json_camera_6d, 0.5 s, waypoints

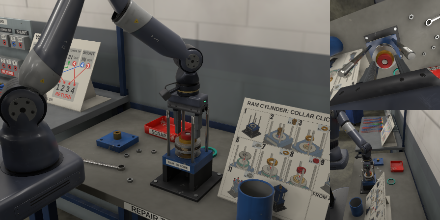R 67 64 1196, 2 93 36, -83 -19 53, 56. Base. Camera 665, -2 -93 -36
{"arm": {"position": [0.067, 0.064, 1.196], "rotation": [-0.561, 0.310, -0.768, -0.828, -0.192, 0.527], "gripper": 0.056}, "base": [0.000, 0.000, 0.000]}

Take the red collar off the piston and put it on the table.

{"arm": {"position": [0.068, 0.067, 1.197], "rotation": [-0.562, 0.309, -0.767, -0.827, -0.195, 0.527], "gripper": 0.027}, "base": [0.000, 0.000, 0.001]}
